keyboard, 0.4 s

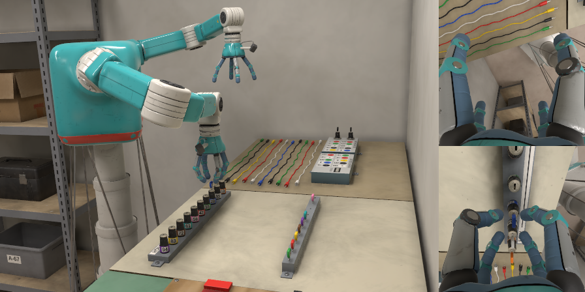R -42 402 1305, -1 100 -1, -46 0 89, 35, tips 0 -24 123, 24 0 123, 0 24 123, -25 0 123. L 47 157 1712, 0 100 0, 13 0 -99, 126, tips 0 73 123, 73 0 123, 0 -73 123, -73 0 123. Base. Camera 498, -1 23 97, 100 5 0

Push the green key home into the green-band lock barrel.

R> d37 r9 s88 x17 thumb 0 7 -3 index -10 0 -4 middle 0 -10 -4 ring 10 0 -4
